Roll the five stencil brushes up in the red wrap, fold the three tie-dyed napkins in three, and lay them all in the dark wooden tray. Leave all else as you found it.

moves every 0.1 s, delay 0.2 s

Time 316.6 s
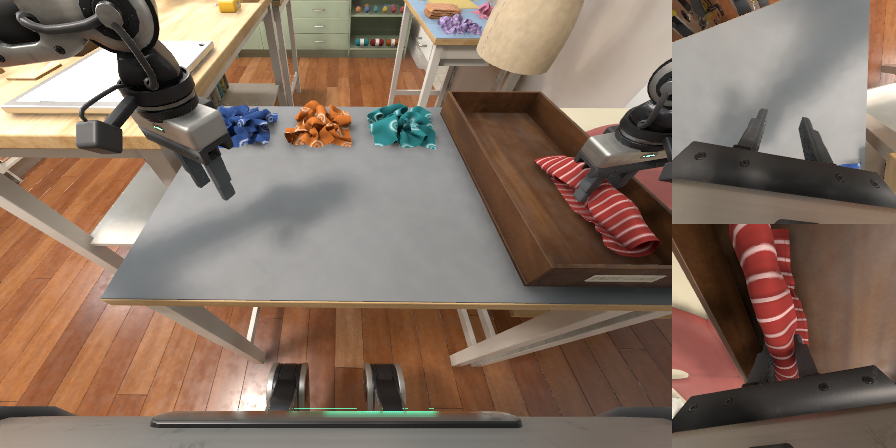C553 R618584327525597503403525499026e625529256 L451569315500600500413500549045e389515280 E500553

R500503500500500501514
hold
R500500500500501502510
R499499500500500503500
R499499500500500502506
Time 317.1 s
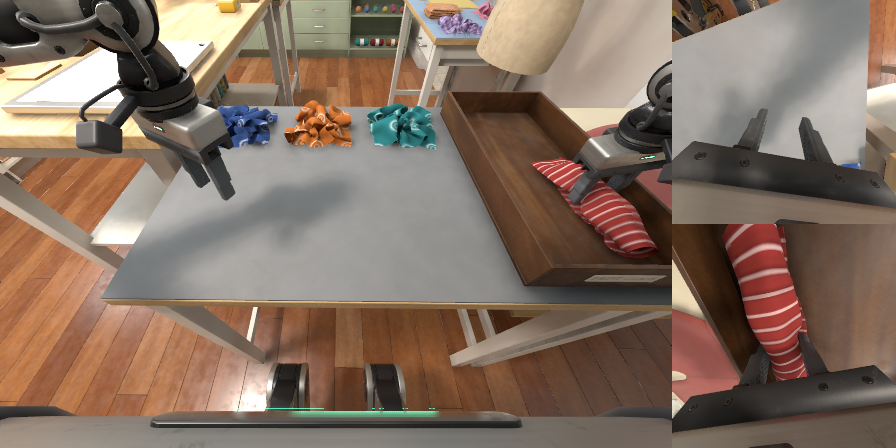C553 R618585327523597503403523500050e625529256 L451569315500600500413500549045e389515280 E500553

R499498500500500501500
R498496501
R498491501500500501500
R497486500
R496481500500500501500
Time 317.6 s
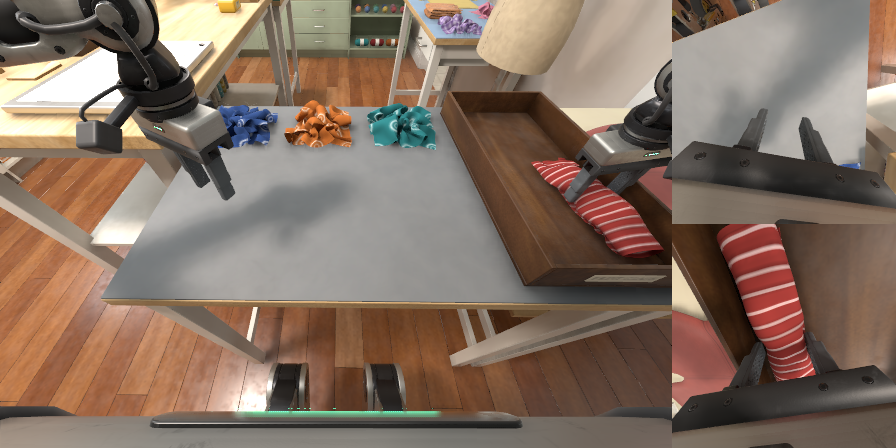C553 R617583327520598503402520500056e625529256 L451569315500600500413500549045e389515279 E500553

R495477500500500502503
R495475501500500502503
R494475502500500502500
R492477504501500504496
R489478507501500506494
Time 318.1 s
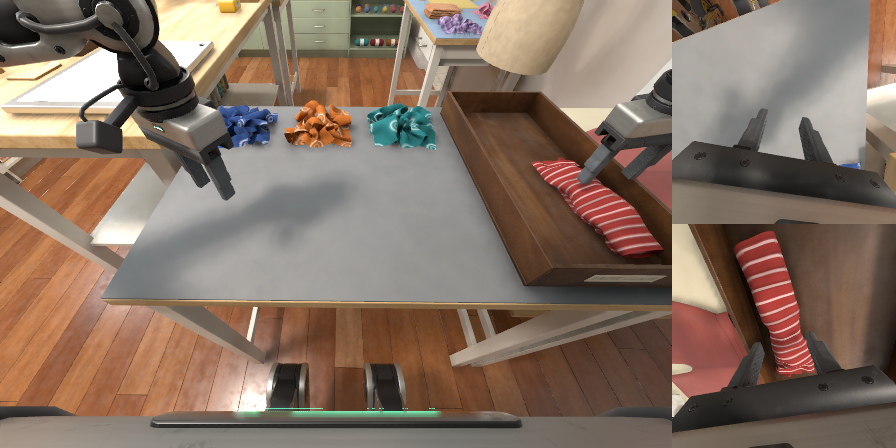C553 R615570327517598504401517500059e625527257 L451569315500600500413500549045e389515280 E500553

R487478510502500507500
R486479512502500508497
R488483511502500508500
R490487509502500507500
R495493505
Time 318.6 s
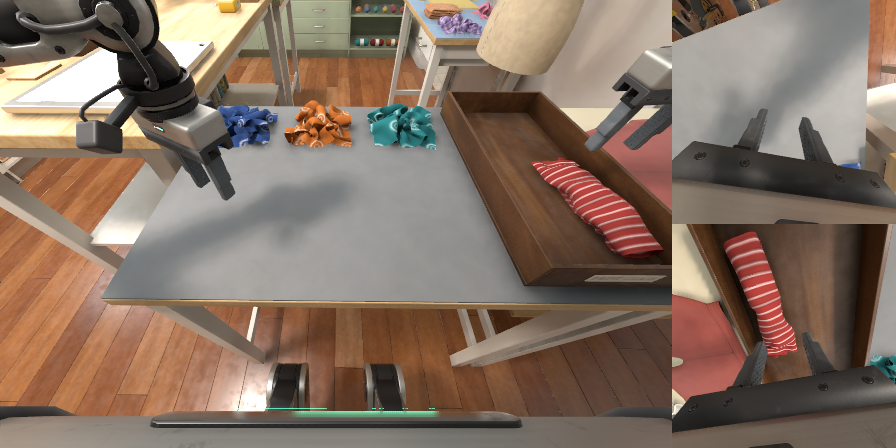C553 R608559333503600507400503500050e623524261 L451569315500600500413500549045e389515279 E500553

R499498501501500501500
hold
hold
B501500500
B509500500
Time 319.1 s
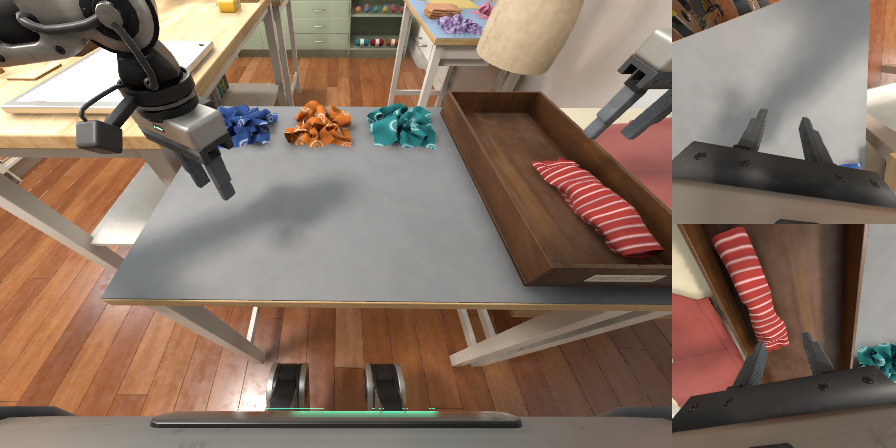C553 R606557334500600509400500500050e622523262 L451569315500600500413500549045e389515280 E500553

B522500500
B532500500
B530500500
B517500500
hold
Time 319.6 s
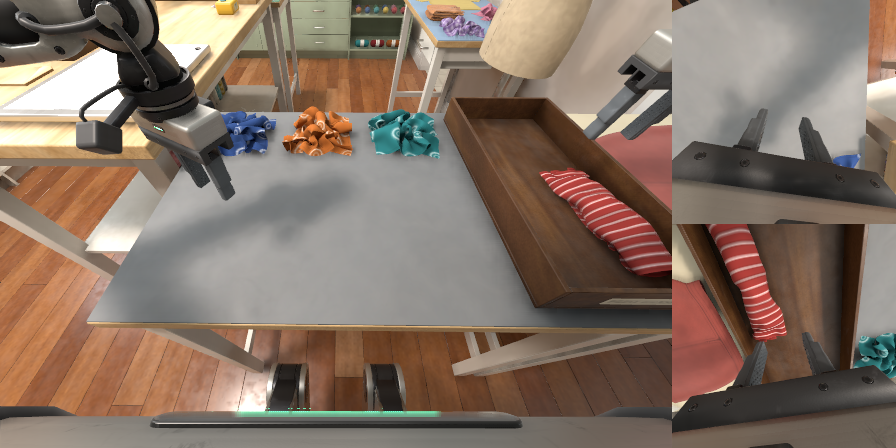C553 R606557334500600508400500500050e622523261 L451569315500600500413500549045e389515279 E500553

hold
hold
hold
hold
hold
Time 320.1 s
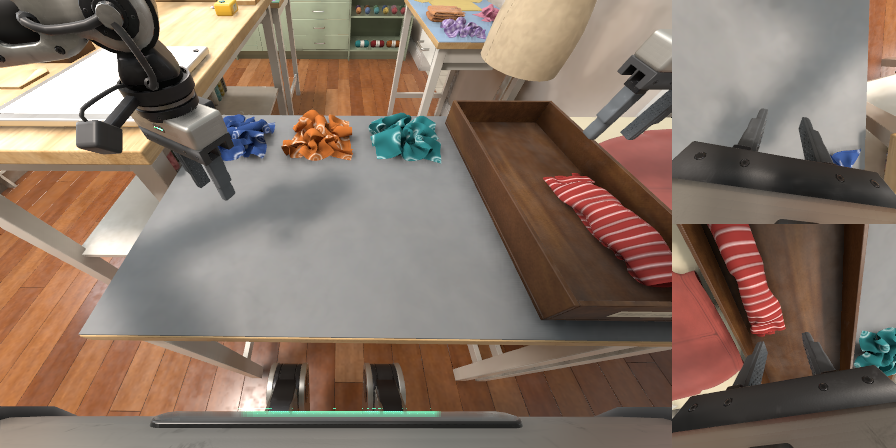C553 R607557334500600508400500500050e622524262 L451569315500600500413500549045e389515280 E500553

B500500493
B500500477
R501500499 L501500500 B500500460
B500500451
B500500453
R500500500 L500500500 B500500465
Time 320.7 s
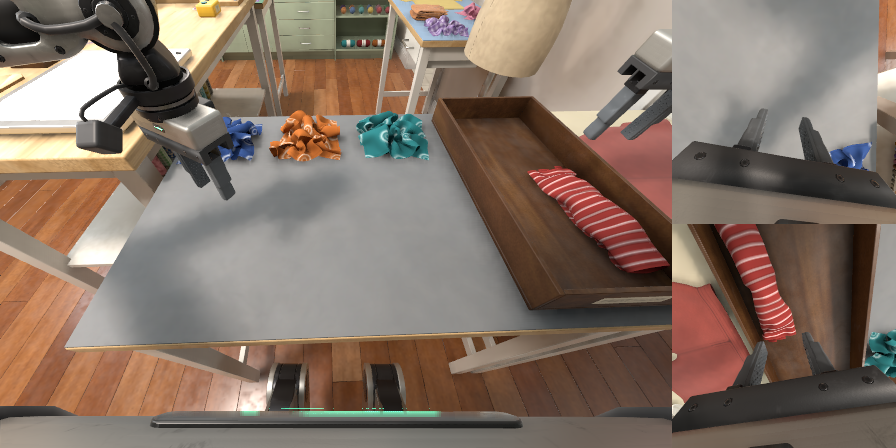C553 R607557333500600508400500500050e623524259 L451569315500600500413500549045e390515282 E500553

B500500484
R498500501 L499500500
hold
hold
hold
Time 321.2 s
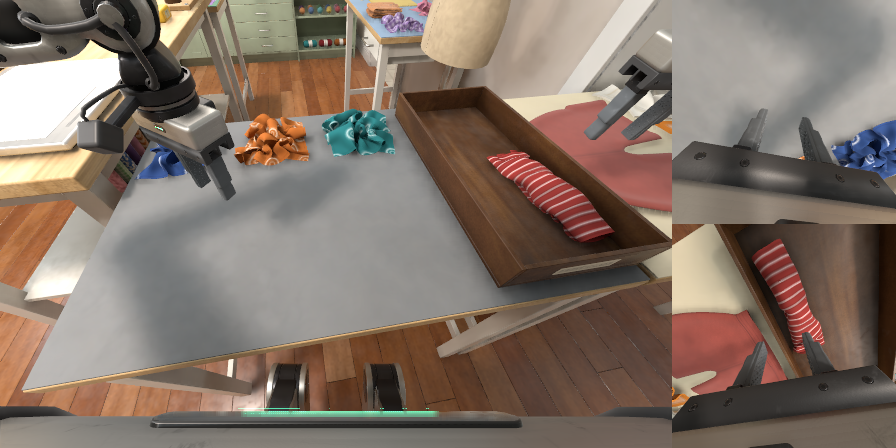C553 R606557334500600509400500500050e622524262 L451569316500600500413500549045e389515279 E500553

R490500504499506501500 L501500501500494500500
R480499508499513501497 L502499503500487499497
R473499510499515501500 L502499504500485499500
R469498511499515501500 L502499503500485499500
R466498513499514501500 L503499504500485499500
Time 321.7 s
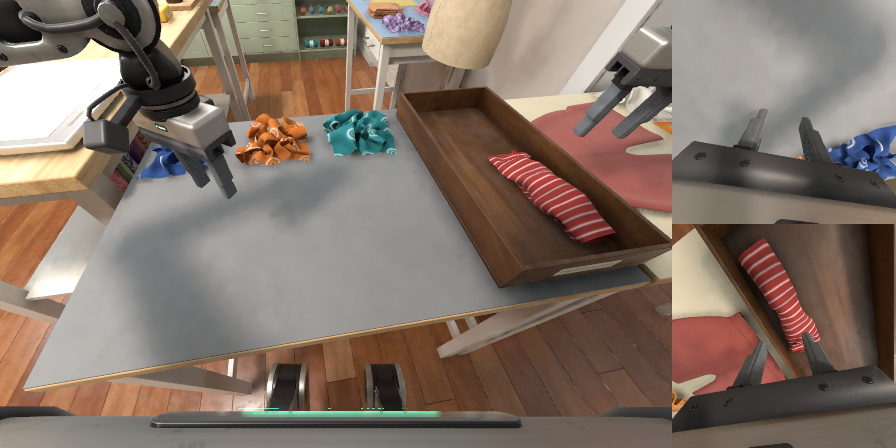C553 R601557336500600507401499513047e620523267 L452569316501600500407501538045e389515280 E500553

R464498515498514501500 L503499505500485498500
R463499515498515501500 L504499505500485498500
R462499515499515501497 L504499505500485499500
R463499515499515501500 L504498506500485499500
R464500515499515501500 L504498506500485499500
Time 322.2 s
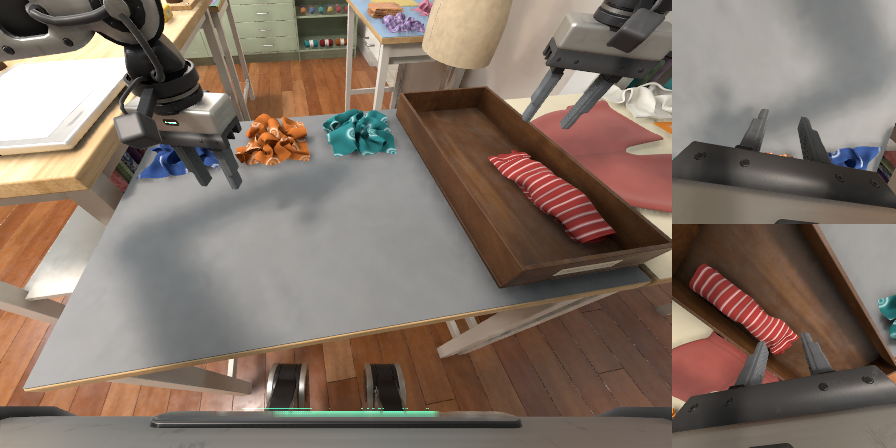C553 R581556343500600504408498540044e610521280 L454569319503600501401503510042e390515281 E500553

R464501516499516501500 L504498506499485499500e504496503
R463503517500518501500 L504498506499485499497e503495502
R462505517500518501500 L504499506500485499500e503496502
R461507518499518500496 L504499506500485499500
R461509518499519500500 L504498506499485499500
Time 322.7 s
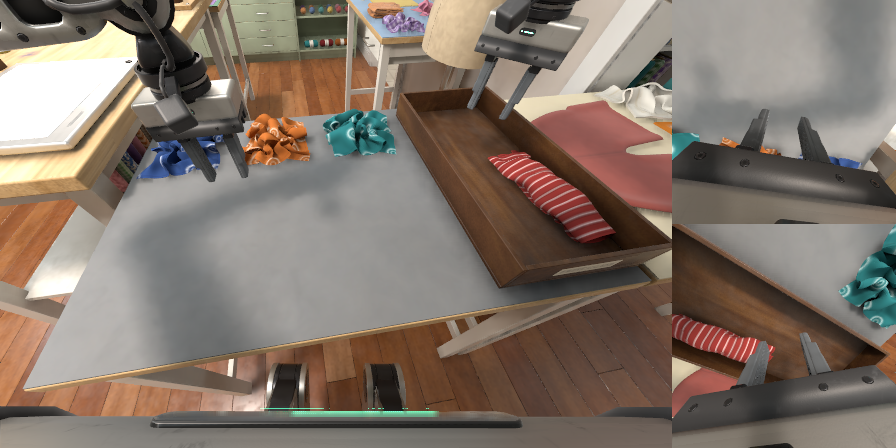C553 R560557352499600502426498567044e596519293 L456568322505600501402505480039e393513283 E500553

R463510518500519500497 L504498506499485499500
R467510517500518500500 L504498505500486499500
R470510516499518500500 L504499505500486498500
R476511514499517500500 L503499506499485498500
R482511512500514500500 L503499506499485499500
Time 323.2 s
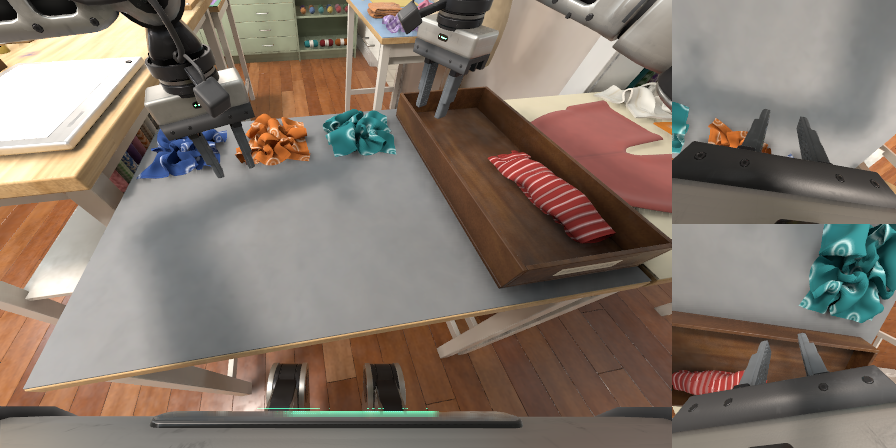C553 R540562362500600500454500589039e576520302 L458567325506600501412506453039e394513285 E500553

R487512511501510500500 L504498505499485499500
R489514511501506500497 L503498504499485499497
R491515510500505500500 L503499504499485499500
R492516509500505500500 L503500504499485499500
R493514507501505500500 L502499503499485498500
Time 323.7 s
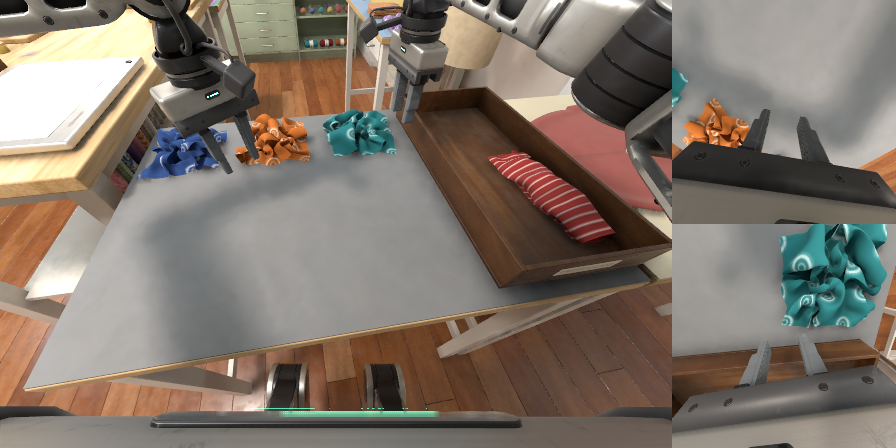C553 R531569368500600500474500597036e563523305 L460566328508600501430507429036e396512286 E500553

R495512506501504500500 L501499502499486498500e501496499
R497508504500503500500 L501499501499490499500
R498504502500502500500 L501500501499493500500
hold
hold
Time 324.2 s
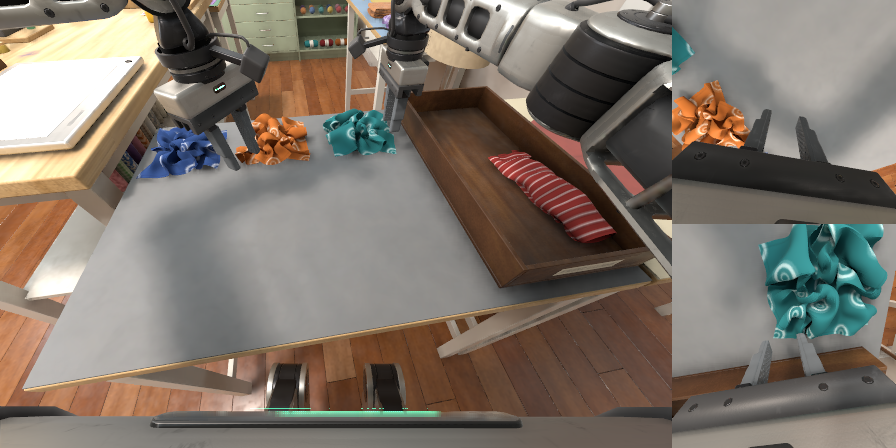C553 R528575372500600500482500598036e557525306 L461565329510599502449507414036e397511286 E500553

hold
R504507501500505500500
R507514502500510501500
R507518502500512501500
R505518502500511500500
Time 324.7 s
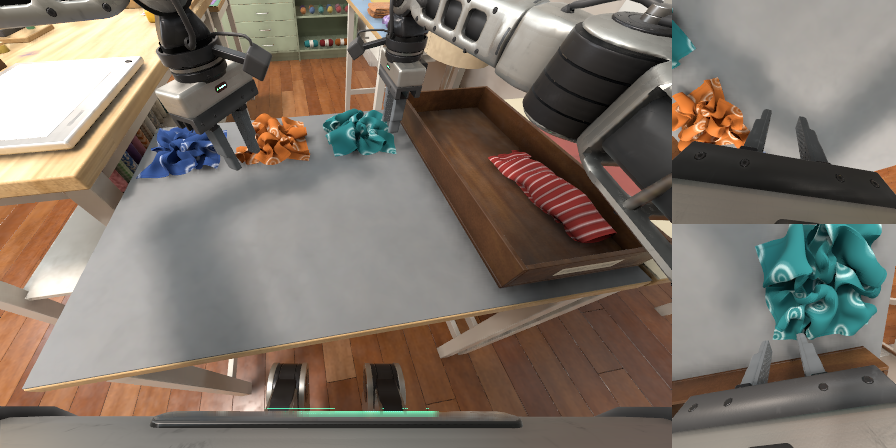C553 R529577372500600500487500599036e559527306 L461565329510599502450506413036e397511286 E500553

R503518501500507500500
R502517500500504500500
R501515500500503500500
R500511500
R500506500500501500500
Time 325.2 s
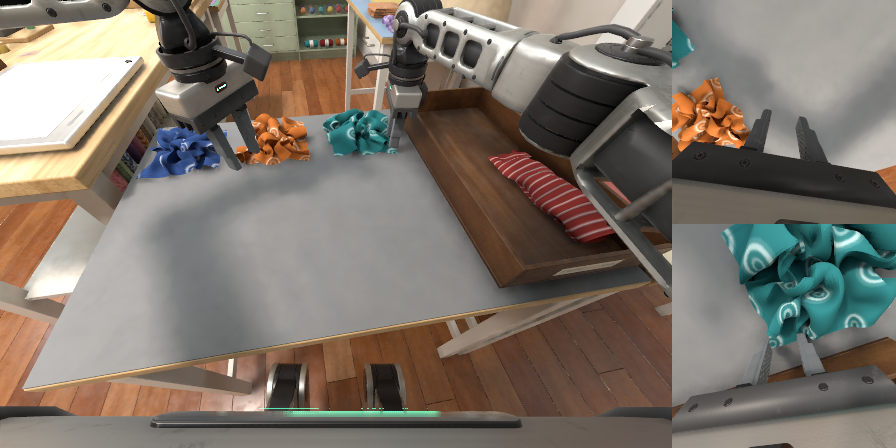C553 R531587373500600500502500600036e559532306 L461565329510599502450506413036e397511286 E500553

hold
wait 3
R500501500
hold
R500502500
R500502500
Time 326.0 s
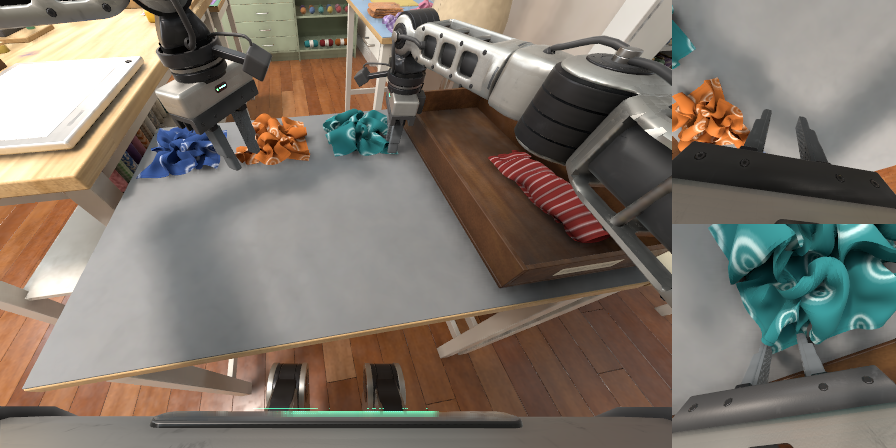C553 R531589373500600500504500600036e559533306 L461565329510599502450506413036e397511286 E500553

R500502500500500500492
hold
R500501499500500500490
R500502499500500500490
R500503500
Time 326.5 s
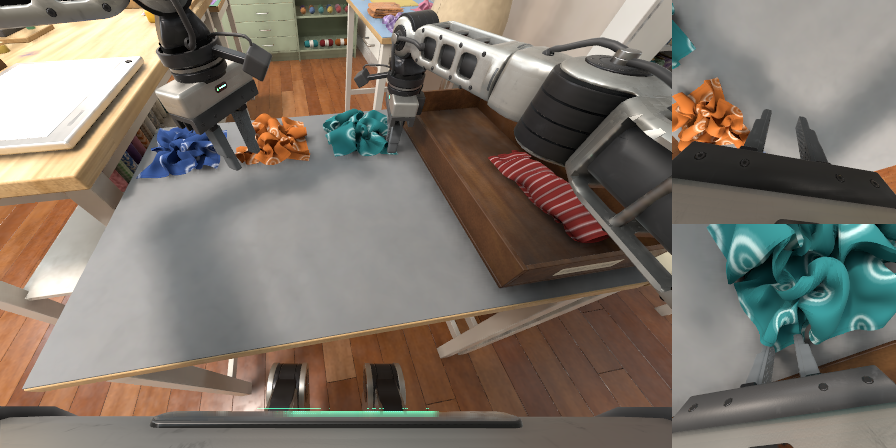C553 R531589373499600500504500600019e560533306 L461565329510599502450506413036e397511286 E500553

hold
R500503500499500500491
R500503500499500500491
R500503500500500500495
R500503500500500500495
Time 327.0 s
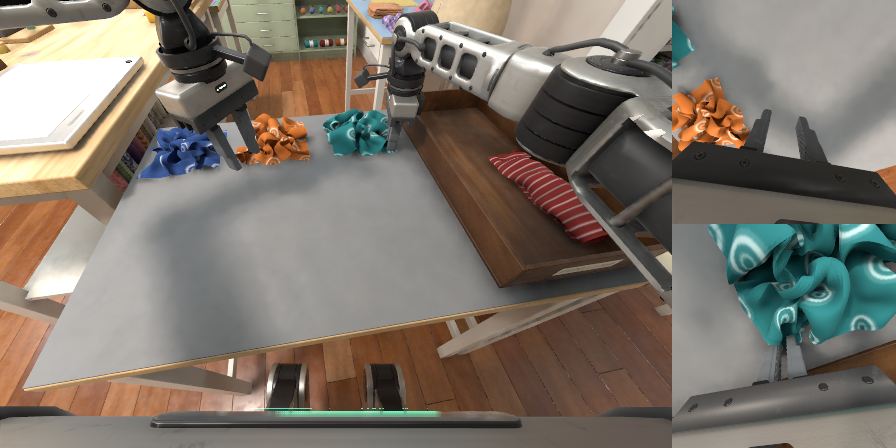C553 R531590373499600500504500600010e559533306 L461565330510599502450506413036e397511286 E500553

hold
hold
R500504500
hold
hold
hold
hold
R500503500
hold
hold
R500504500
hold
hold
hold
hold
R500503500
hold
R500504500
hold
hold
hold
hold
R500503500
hold
R500504500
hold
hold
hold
hold
hold
R500503500
hold
R500504500
hold
hold
hold
hold
hold
R500503500
hold
R500504500
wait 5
R500503500
hold
R500504500
hold
hold
hold
R501499497500499499500 L505500506500495499500
R502495494 L509500512499489498500
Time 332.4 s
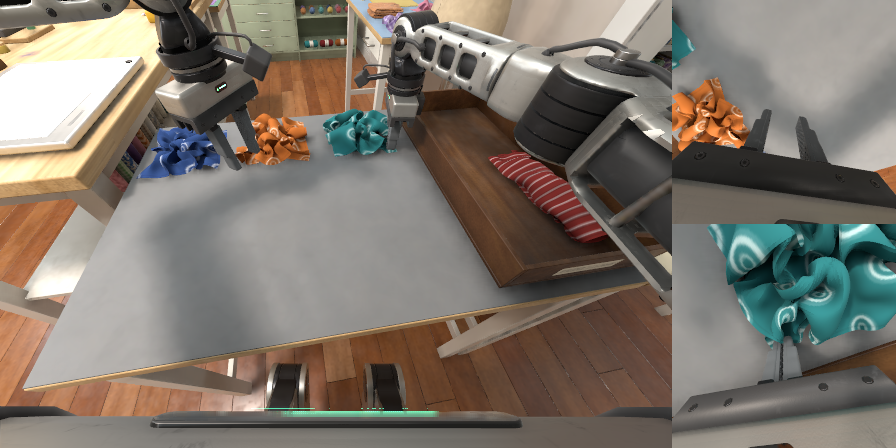C553 R531590373499600500504500600002e559533306 L461565330510599502450506413036e397511286 E500553

R503491494500498500500 L513500515499487498500
R502489492499498500500 L514500517499488498500
R503491488499498500500 L516500520499488498500
R504493485500498500500 L517500521499488498500
R504494482500498500500 L518500521499488498500
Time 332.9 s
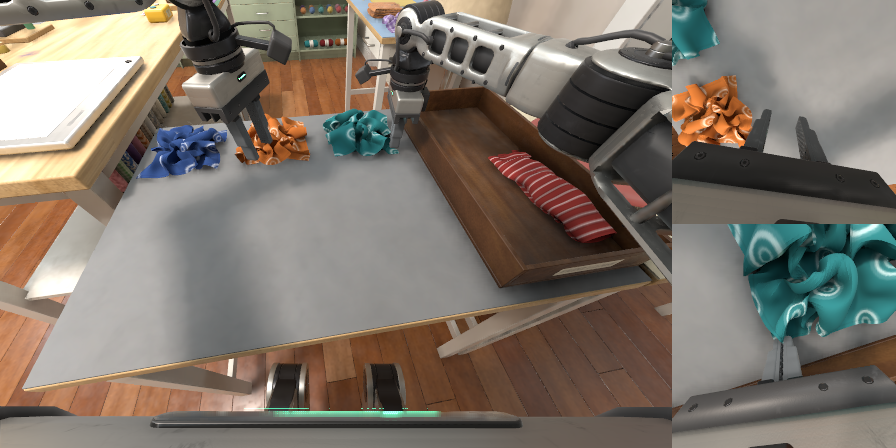C553 R533585368500600500500500600002e567531305 L468565338513599502471506404036e404511292 E500553

R504494479500498500500 L518501521499488498500
R505495477499498500500 L519501523499489498500
R505496476499498500500 L521501524499490498500
R505497477500498500500 L522503525499491498500
R504497479500497500500 L523504526500491498500
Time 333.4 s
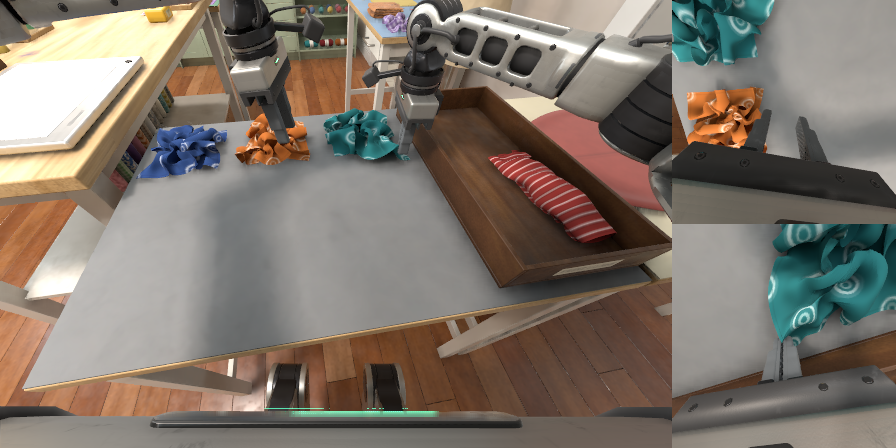C553 R535582356501600500497500600002e581530301 L478566351517599502493504400036e418512299 E500553

R503497483 L523505526500491498500
R503498487499498500500 L522505525499492498500
R502499493 L520506521499492498500
L518507517500492498500
L515509513500494499500
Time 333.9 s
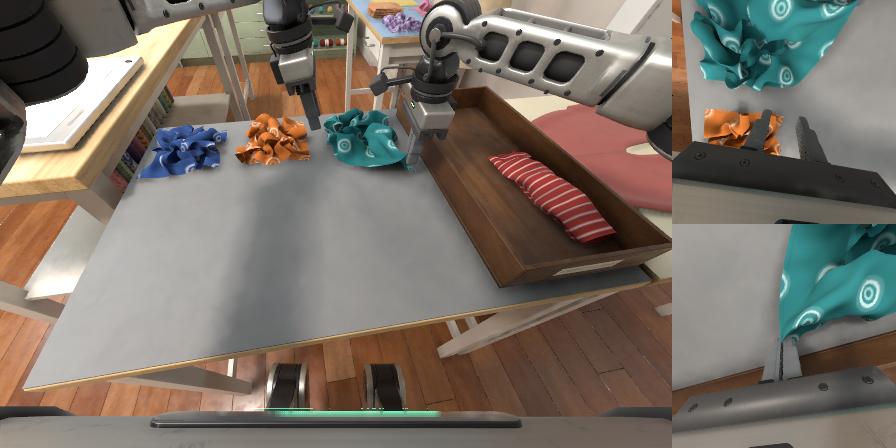C553 R537581348501600500493500600002e588530298 L490568364520598503510501400036e437517304 E500553

L513512510500496500500
L511513507500497500500
L508512505
L504507503500499500500
hold
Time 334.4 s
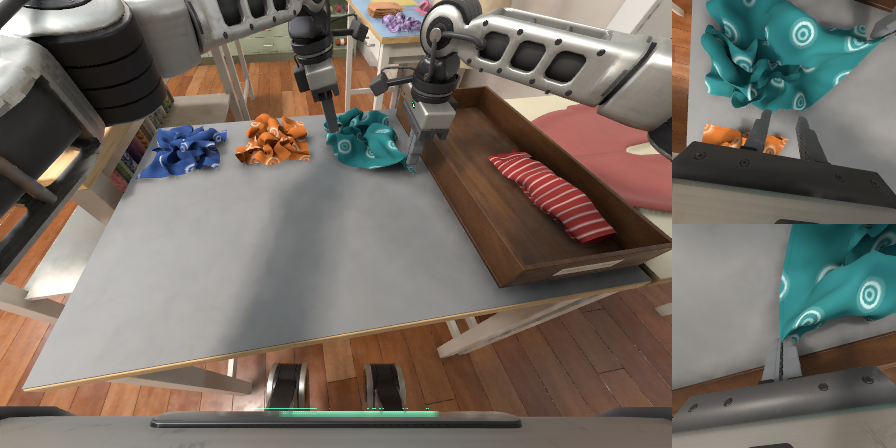C553 R537581348501600500493500600002e588530298 L497574369521598504517500402036e449522305 E500553

hold
hold
R500497499 L492493496501500497500
R500493499500500501500 L485487491501500495500
R499490499 L478482488501500494500
R499488498 L477480486501501494500e454486493
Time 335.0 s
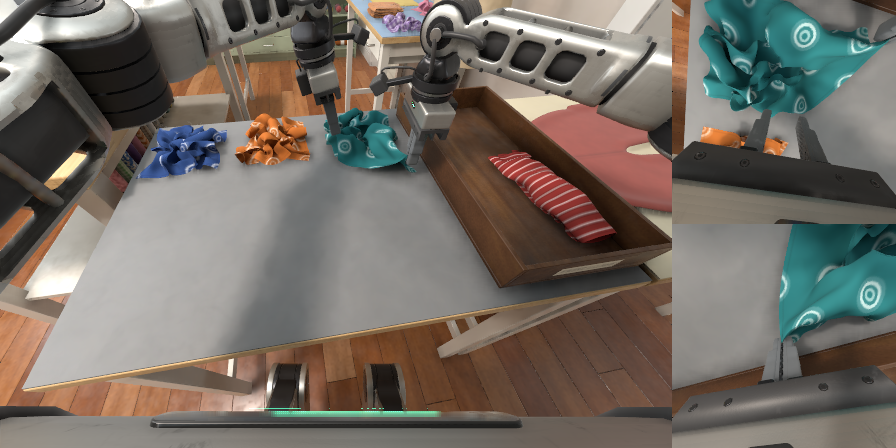C553 R537580348501600500493500600002e588529298 L495573368523597505518501402036e441520305 E500553

R498482497 L476479484501500494500
R497477496501499500500 L477481482500500494500
R496472494500498500500 L478483479501500491500
R495467493500498500500 L478485475501500489500
R493464491 L477485471501500489500
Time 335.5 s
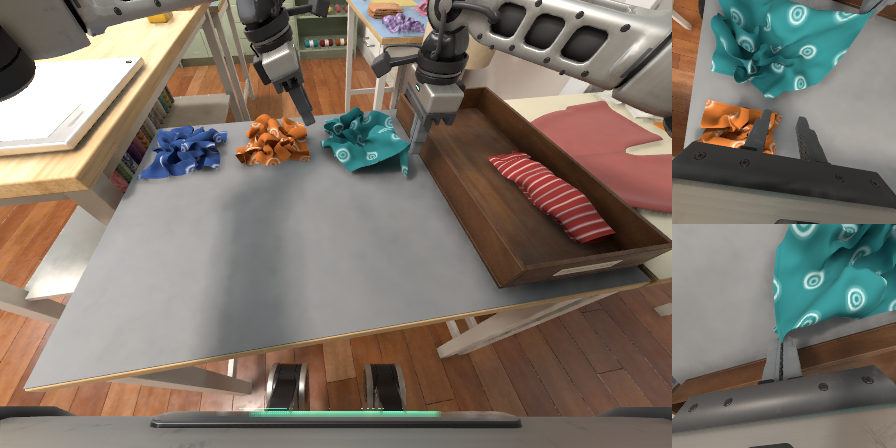C553 R536571346500600500491500600002e589524298 L483563359535594507518501402036e415515299 E500553

R493464489500499500500 L479486467501501489500
R492465488499498500500e496475497 L481487465502501489500
R491464488499498500500e494466495 L484489465502500489500
R490463486500498500500e495465492 L489492467501500489500
R492472488e496474493 L495496477500500492500
